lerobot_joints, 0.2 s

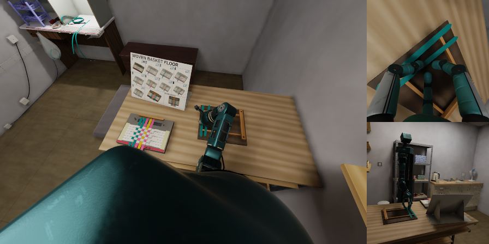R joints -22 23 87 36 -106 52, 511 258 58, 42 27 -87, 83 -50 25, 22, tips 0 -20 153, 17 10 152, -17 10 153. Torso joints 705. Base. Head 44 58. Camera 79 48 766, 38 37 -85, 70 -71 0
{"j1.pos": -22.2, "j2.pos": 23.2, "j3.pos": 86.6, "j4.pos": 36.3, "j5.pos": -106.2, "j6.pos": 52.3, "grip.pos": 15, "thumb_x.pos": 0.0, "thumb_y.pos": -19.8, "thumb_z.pos": 152.6, "index_x.pos": 16.6, "index_y.pos": 9.6, "index_z.pos": 152.4, "middle_x.pos": -16.7, "middle_y.pos": 9.6, "middle_z.pos": 152.8, "t1.pos": 705.4, "forward.pos": 0.0, "left.pos": 0.0, "turn_left.pos": 0.0, "pan.pos": 44.4, "tilt.pos": 58.2}

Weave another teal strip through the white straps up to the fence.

{"j1.pos": -22.6, "j2.pos": 25.3, "j3.pos": 81.2, "j4.pos": 35.7, "j5.pos": -103.2, "j6.pos": 50.6, "grip.pos": 15, "thumb_x.pos": 0.0, "thumb_y.pos": -19.2, "thumb_z.pos": 152.6, "index_x.pos": 16.7, "index_y.pos": 9.5, "index_z.pos": 152.4, "middle_x.pos": -16.0, "middle_y.pos": 9.1, "middle_z.pos": 152.8, "t1.pos": 705.4, "forward.pos": 0.3, "left.pos": -0.1, "turn_left.pos": 0.0, "pan.pos": 44.4, "tilt.pos": 58.2}
